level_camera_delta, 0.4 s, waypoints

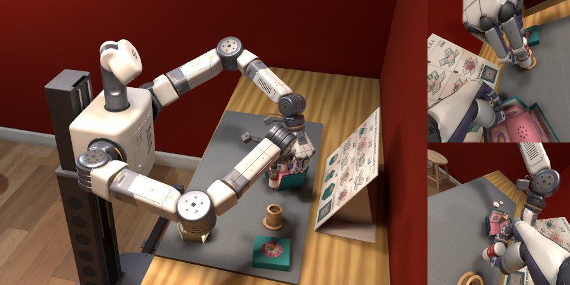R 202 950 1264, -1 100 1, 25 -1 97, 24, tips 15 26 124, 24 65 126, 6 65 125, -10 43 56, -22 42 51. L 283 1013 1365, -9 99 13, -43 -15 89, 4, tips 15 -33 124, 15 -61 125, 7 -43 74, -10 -40 66, -22 -39 59. Base. Camera 1123, 0 55 83, 100 -1 0

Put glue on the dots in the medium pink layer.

R500501500500500500485t501512497i498494498m500495498r500499500l501500500 L499490499500500500499t500500500i500500500m500500500r500500500l500500500 B500500500
